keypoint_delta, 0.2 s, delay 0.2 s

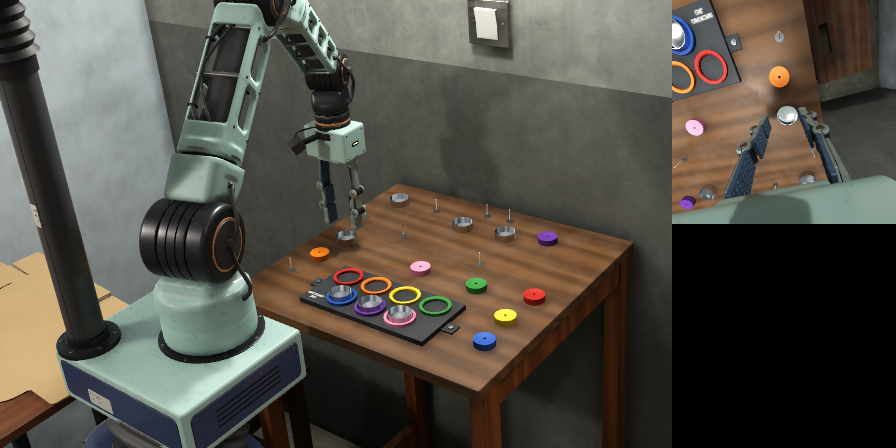R -77 819 1618, -1 100 -1, -76 0 65, 50. Base. Camera 882, -5 46 89, 99 11 0

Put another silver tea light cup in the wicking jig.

R500504505501501503501500503
